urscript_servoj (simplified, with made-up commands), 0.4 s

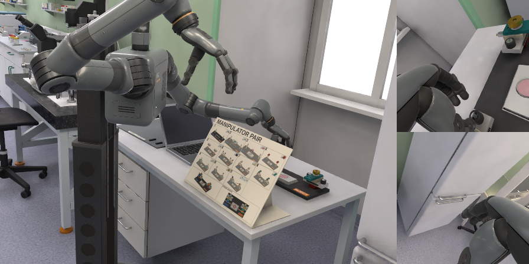R joints 109 142 -75 112 -73 88 -173, 339 -451 529, 0 1 -100, 98 -19 0, 96, tips 17 -13 122, 29 106 123, 6 107 125, -18 107 121. L joints 17 43 -25 99 21 -67 45, 617 311 96, -1 0 -100, -98 -19 1, 32, tips 17 -27 123, 26 -75 125, 6 -75 125, -13 -40 66. Torso joints 679. Base. Camera 419 -1408 715, -9 95 -31, 99 12 7
right: servoj([1.8938, 2.4748, -1.3078, 1.9575, -1.2775, 1.5333, -3.0140])
right: rq_move(0)
right: set_thumb([0.017, -0.013, 0.122])
right: set_index([0.029, 0.106, 0.123])
right: set_middle([0.006, 0.107, 0.125])
right: set_ring([-0.018, 0.107, 0.121])
left: servoj([0.2907, 0.7537, -0.4376, 1.7217, 0.3707, -1.1623, 0.7792])
left: rq_move(170)
left: set_thumb([0.017, -0.027, 0.123])
left: set_index([0.026, -0.075, 0.125])
left: set_middle([0.006, -0.075, 0.125])
left: set_ring([-0.013, -0.040, 0.066])
set_torso([0.679])
set_base([0.000, 0.000, 0.0000])

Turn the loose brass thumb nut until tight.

right: servoj([1.8902, 2.4617, -1.3068, 1.9547, -1.2803, 1.5307, -3.0052])
right: set_index([0.029, 0.106, 0.124])
left: servoj([0.2476, 0.8100, -0.3853, 1.7091, 0.4376, -1.1121, 0.7228])
left: rq_move(142)
left: set_thumb([0.017, -0.016, 0.124])
set_base([0.000, 0.000, -0.0010])
